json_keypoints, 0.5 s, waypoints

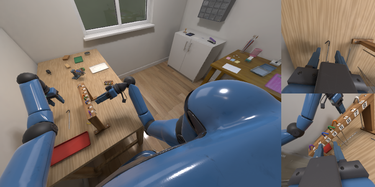R 530 -11 981, 14 94 -32, 83 -29 -48, 35. L 735 245 905, 4 -2 -100, -16 -99 1, 50. Base. Head -33 50. Camera 95 -42 1458, 54 -35 -77, -54 -84 0
{"right": {"points": [512.9, -123.3, 1019.4, 507.4, -2.9, 994.4, 553.1, -18.8, 968.1]}, "left": {"points": [730.4, 247.2, 1025.1, 729.8, 210.7, 905.5, 740.8, 279.9, 904.9]}, "base": [0.0, 0.0, 0.000], "head": [-0.575, 0.871]}

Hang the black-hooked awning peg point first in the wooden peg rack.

{"right": {"points": [565.7, -135.0, 1017.7, 588.8, -27.8, 961.7, 603.5, -64.9, 923.8]}, "left": {"points": [731.6, 248.0, 1020.0, 729.2, 211.9, 900.4, 739.6, 281.2, 899.8]}, "base": [0.0, 0.1, 0.000]}
